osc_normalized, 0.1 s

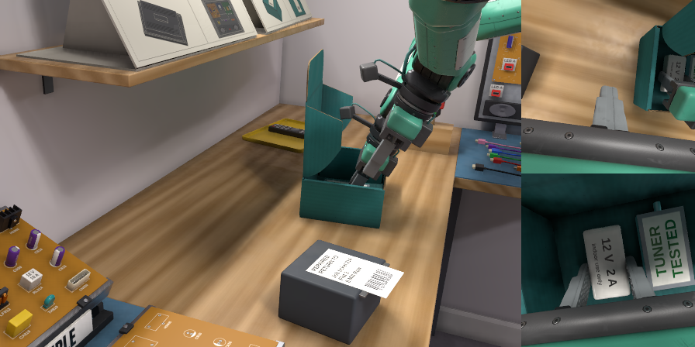R 547 -144 31, 41 -2 -91, -4 -100 1, 44. L 512 20 151, 41 -9 -91, -10 -99 5, 0. Base. Camera 525 917 468, 18 -92 -36, -98 -21 5

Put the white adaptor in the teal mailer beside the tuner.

[-0.001, 0.000, -0.025, 0.000, 0.000, 0.000, 0.01, 0.000, 0.000, 0.000, 0.000, 0.000, 0.000, 0.99, 0.000, 0.000, 0.000]
